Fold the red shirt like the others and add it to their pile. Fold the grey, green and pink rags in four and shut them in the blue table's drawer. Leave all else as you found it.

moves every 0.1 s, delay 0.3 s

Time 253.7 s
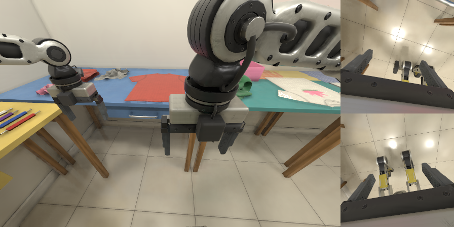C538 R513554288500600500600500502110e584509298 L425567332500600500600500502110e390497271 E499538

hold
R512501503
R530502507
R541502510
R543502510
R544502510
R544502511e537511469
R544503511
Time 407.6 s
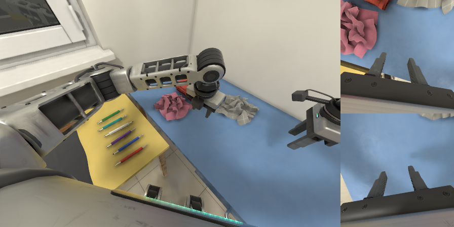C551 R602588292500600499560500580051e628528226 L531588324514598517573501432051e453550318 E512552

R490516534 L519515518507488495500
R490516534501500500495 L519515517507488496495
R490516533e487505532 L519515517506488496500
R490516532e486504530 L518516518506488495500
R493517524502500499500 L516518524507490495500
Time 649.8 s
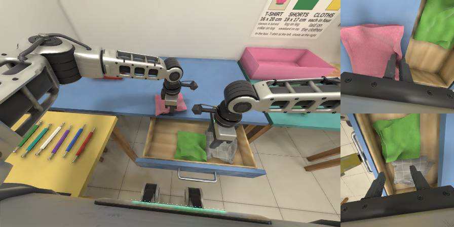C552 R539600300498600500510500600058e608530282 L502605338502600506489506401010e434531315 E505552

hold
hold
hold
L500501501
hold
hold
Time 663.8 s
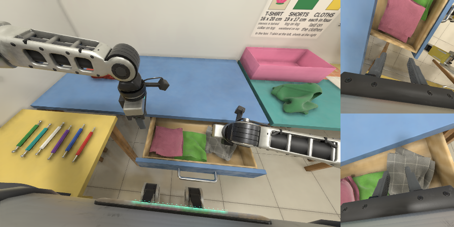C552 R556615315509587549599499483036e617555260 L475585311501600500507500400050e404516303 E505552

R494485485492486500500
R493490485493486499500
R491495485494485498500
R489496485495484498500
R489496486496485498500
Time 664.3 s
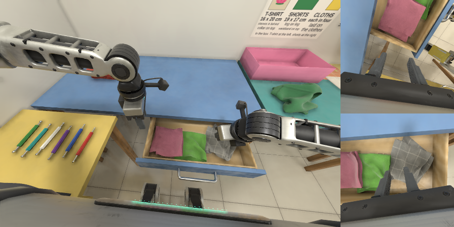C552 R553608307498593537600499507030e620548259 L475585311500600500507500400050e404516303 E505552

R490496486496485497500
R491496485496484497500
R490497485495484497500
R490497486495485497500
R490496486496485498500
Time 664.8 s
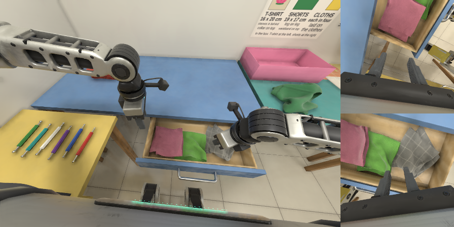C552 R547604299492596525592497538030e620546261 L475585311500600500507500400050e404516303 E505552

R491496485496485498497
R491496485495485497500
R490496486495484497500
R490496486496484497500
R492496486496486498500e492496513
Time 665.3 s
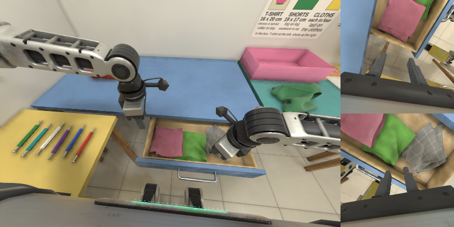C552 R542602290491598515577497564027e617546266 L475585311500600500507500400050e404516303 E505552

R495497491497492499500e495496509
R498499497499497499500
hold
hold
R514514508499498499513
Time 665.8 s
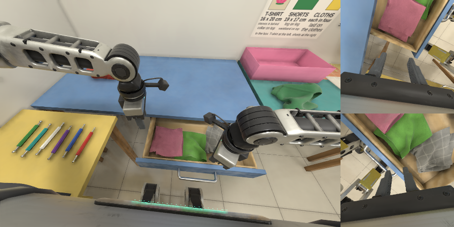C552 R538600284493600505559500581027e613546272 L475585311500600500507500400050e405516303 E505552

R528527516499495497525
R534532519499493496500
R532531517499493495500
R522530513
R512529509500499498500
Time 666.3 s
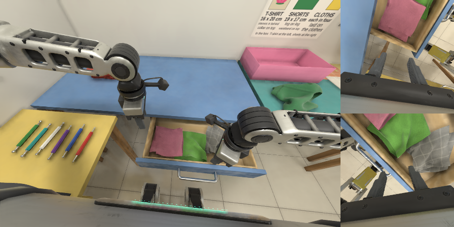C552 R543606287495600504555499584052e616546268 L475585311500600500507500400050e404516303 E505552

R508528507
R506526506
R504516503
R501505501
hold
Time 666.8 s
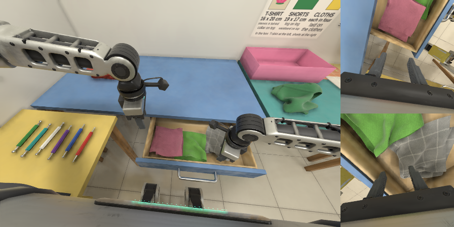C552 R554621293500600502549498587052e618549263 L475585311500600500507500400050e404516303 E505552

hold
R501515501
R501528502
R501524501
R500513501501500500488
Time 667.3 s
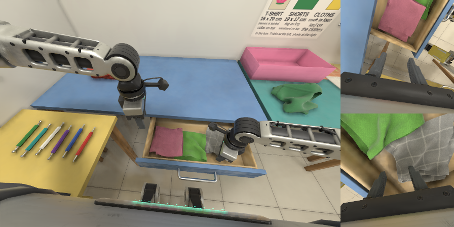C552 R555626294500600503549497587052e617550263 L475585311500600500507500400050e404516303 E505552

R501506503
R502502505501500499476
R504500506
R504500506501500500490
R504500506500500500490e500495503
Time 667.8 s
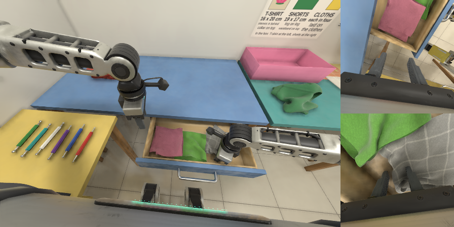C552 R556636295501600503550497587040e615554264 L475585311500600500507500400050e404516303 E505552

R503500506500500500491
R503500506500500500491
R503500506500500500495
R502500504500500500495
R501497501
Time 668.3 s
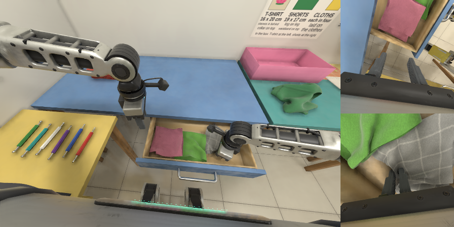C552 R558636299501600504549496587010e615553265 L475585311500600500507500400050e405516303 E505552

R503482498
R506466497500500501500
R507462501500498501500
R505466505500496500500
R504469507500495500500
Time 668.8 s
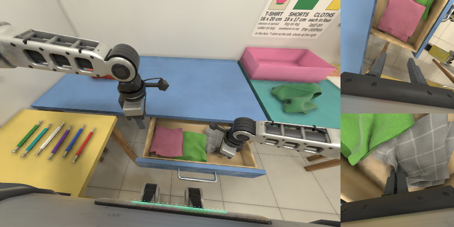C552 R559630299501600504549496587004e616551264 L475585311500600500507500400050e404516303 E505552

R503471507499496500500
R502482504499498500500
R501494501500499500500
R500500500
hold
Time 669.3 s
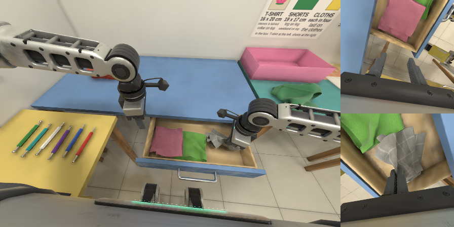C552 R562613302500600504544496590004e621543261 L475585311500600500507500400050e404516303 E505552

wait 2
R500498500500499500500
R499486503500495500500
R498472506501491500500
R497466507501489500500
R497466506500489499500
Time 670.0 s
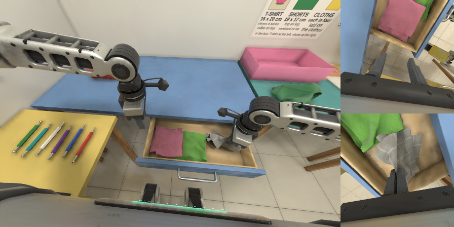C552 R562612302500600504543496590004e621542261 L475585311500600500507500400050e404516303 E505552

R497466507500489499500e499485507
R495467507501488500500
R491471509501486500500
R486475510501485500500
R484477512501485500500
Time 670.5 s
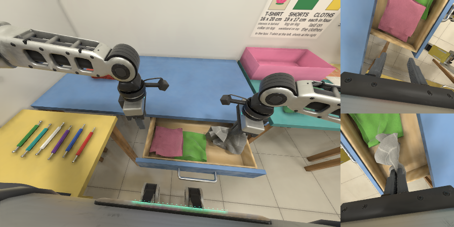C552 R560595305500600505525495597004e621536263 L475585311500600500507500400050e404516303 E505552

R484478512502485500500
R484478512502485500500
R484478511502485500500
R484477511502484500500
R483478512502484501500
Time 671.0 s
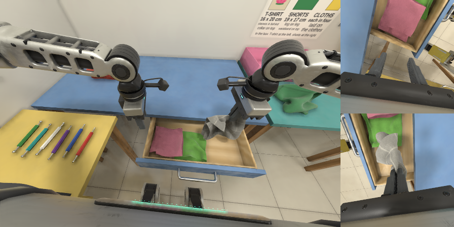C552 R553581311498600508497492600004e617531271 L475586311500600500507500400050e405516303 E505552

R479486516502484501500
R476494521502484501500e482496520
R475497523502483502500e481498520
R475498523503483502500e481499517
R475498523503483502500
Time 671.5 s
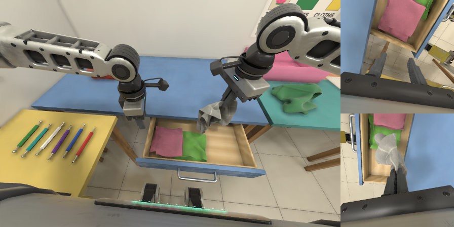C552 R544570318495599510468489594004e610527280 L475586311500600500507500400050e404516303 E505552

R475497523503482502500
R475497523503482502500
R475497523503483502500
R474497523503483502500
R474497522502483501500
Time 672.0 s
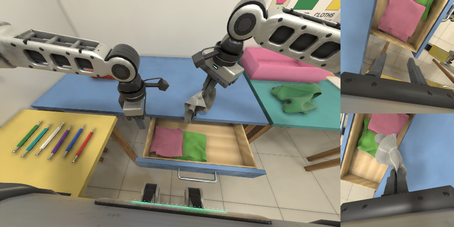C552 R530568331488599511439484578004e599527290 L475585311500600500507500400050e405516303 E505552

R475499522502484502500
R476501522502484503500
R476502522502484504500
R475502522502484504500
R476502522502484503500
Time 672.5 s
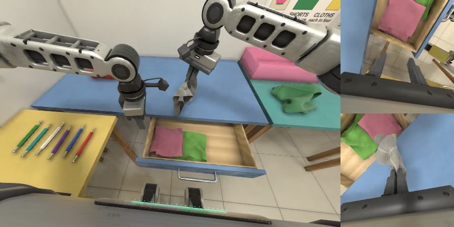C552 R516567344481598510418479554004e585527298 L475585311500600500507500400050e405516303 E505552

R476502522502484503500
R476502522502484504500
R477502521502485503500
R486501513501491502500
hold
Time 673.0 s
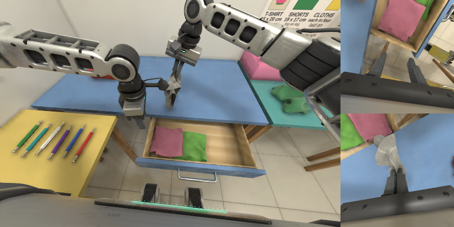C552 R503568356473596505408472526004e569528303 L475585311500600500507500400050e405516303 E505552

hold
hold
hold
hold
R500500500
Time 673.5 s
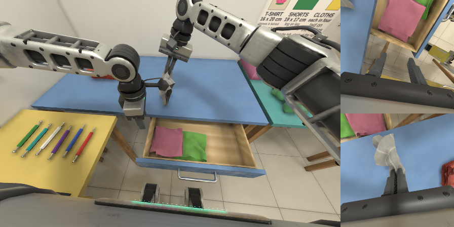C552 R497569362469595502406469513004e558528305 L475585311500600500507500400050e404516303 E505552

hold
hold
hold
hold
hold
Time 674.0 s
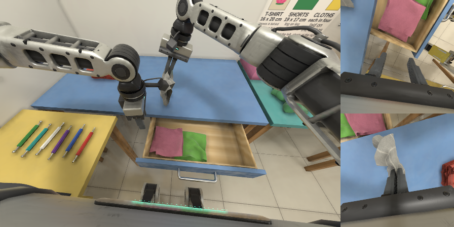C552 R497569362469595502406469513004e559528305 L475585311500600500507500400050e404516303 E505552

hold
hold
hold
hold
hold
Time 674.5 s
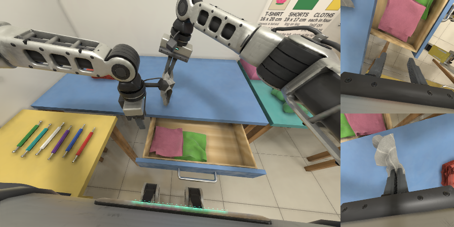C552 R497569362469595502406469513004e559528305 L475585311500600500507500400050e404516303 E505552

hold
hold
hold
R518507500500499500500
R537515500500498500500e532509497
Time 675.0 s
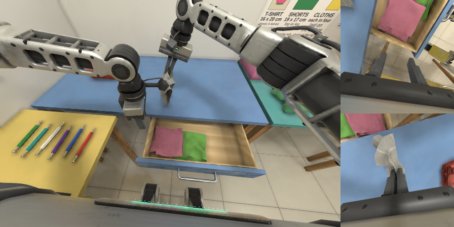C552 R497569362469595502406469513004e559528305 L475585311500600500507500400050e404516303 E505552

R545523500500498499500e536509495
R542527499500497498500
R540530500499498496500
R539531500499500494500
R538532500499500493500
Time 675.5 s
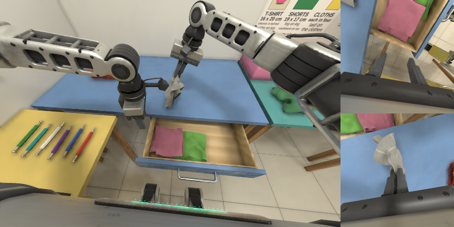C552 R509575361470595502405470511004e569531303 L475585311500600500507500400050e404516303 E505552

R537533500500500492500
R536533500500500492500
R534532499499500491500
R532529499499500491500
R529525499499500491500
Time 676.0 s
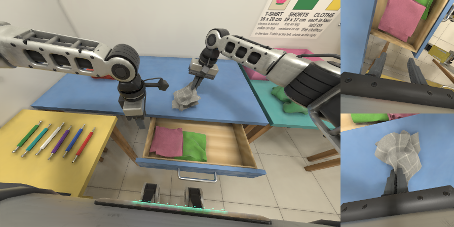C552 R529590361478598500403479509004e580538300 L475585311500600500507500400050e404516303 E505552

R524519499499500491500
R518513499500500493500
R509507499500500496500
hold
R501501500
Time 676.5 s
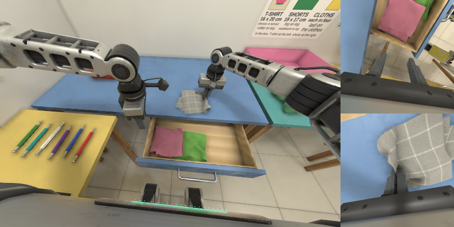C552 R546606361495600499401495510004e582542298 L475585311500600500507500400050e404516303 E505552

Re500496501
hold
hold
hold
R503502505
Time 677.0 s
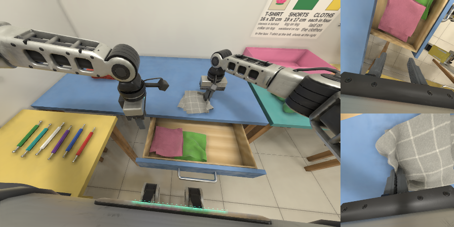C552 R549608360500600498400500510004e582542298 L475586311500600500507500400050e405516303 E505552

R505503510
R503503509500500501500
R501503506501500502520
R504503502
R508501500501500500512
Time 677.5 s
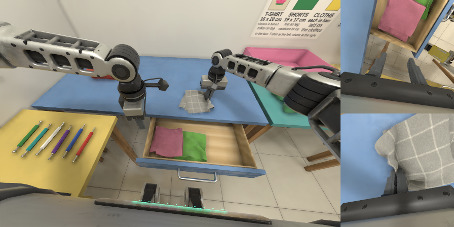C552 R551609362500600498400500510004e580542299 L475586311500600500507500400050e405516303 E505552

R509500500
R507500500500500499511
R507500499
R506496499500500498500
R503480500
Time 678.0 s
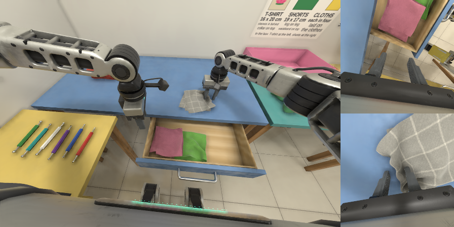C552 R554609364498600500400498510035e582543298 L475586311500600500507500400050e404516303 E505552

R498464500499500500500
R485469499
R471484498
R463491498
R463492497e481493508
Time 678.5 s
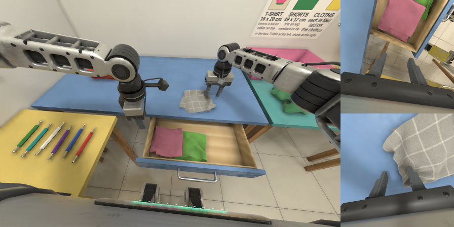C552 R556601363500600499400500510046e584539298 L475586311500600500507500400050e404516303 E505552

R464497497
R465502498
R465505497
R467505497
R479503499
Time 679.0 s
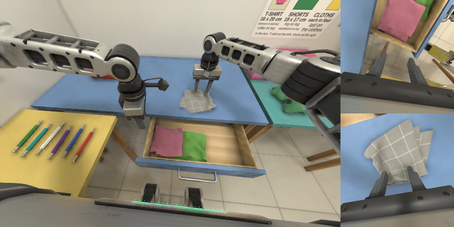C552 R537595362500600499400500510046e575535301 L475585311500600500507500400050e405516303 E505552

hold
hold
hold
R500509498500496499497
R501519497500491499496
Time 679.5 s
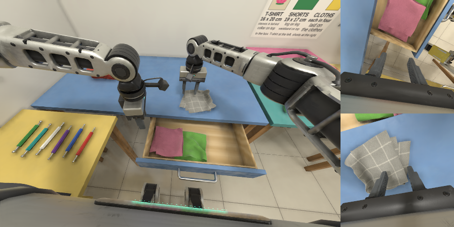C552 R524597361500600498400500510046e566537303 L475585311500600500507500400050e405516303 E505552

R501524496501489499500
R501523497501490499500
R501518498
R501513499500498500490
R503507500
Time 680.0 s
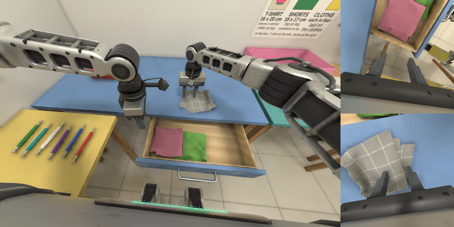C552 R525604360501600499400501499042e566540303 L475585311500600500507500400050e404516303 E505552

R504503500500500500490
R506502501
R506502500500500499493
R507502500
R506502500500501499492
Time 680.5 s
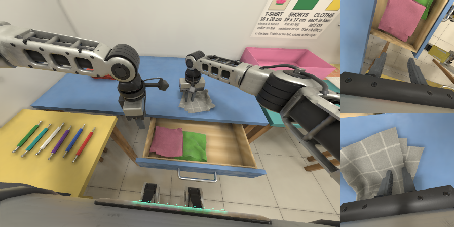C552 R526609360502600500400502494022e566543302 L475585311500600500507500400050e404516303 E505552

R507501500500501499492
R507501500
R505501500499500500500
R503499500
R506487501499501502500
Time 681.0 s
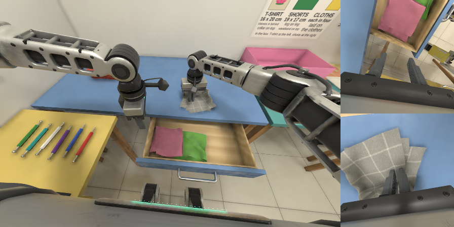C552 R528609360503600500400503494009e568543302 L475585311500600500507500400050e405516303 E505552

R510476501499502503500
R508481501499502502495e510489499
Re502492501
hold
hold
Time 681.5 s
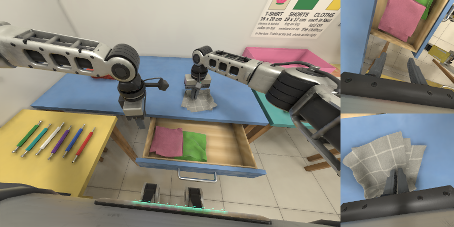C552 R532604360501600499400500495005e572541301 L475585311500600500507500400050e404516303 E505552

hold
hold
R512491500500502500515 L515504511501502500497
R524482499500504500530 L531507521502504500494
R530479499500504500500 L538509525502505500500
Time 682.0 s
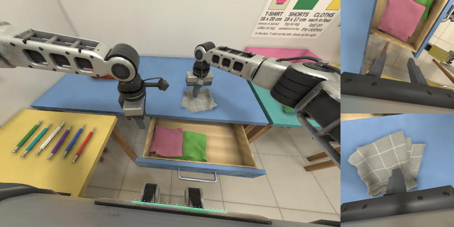C552 R532602360500600498400500496000e572539302 L475585311500600500507500400050e404516303 E505552

R529480499500504500506 L537509525502504500500
R528485499500504500500 L537509524502504500500
R530492497500503500507 L537509522502503500500
R531495497500503500500 L537509522501503499500e539505509
R530494498499503500507 L536509522501503499500
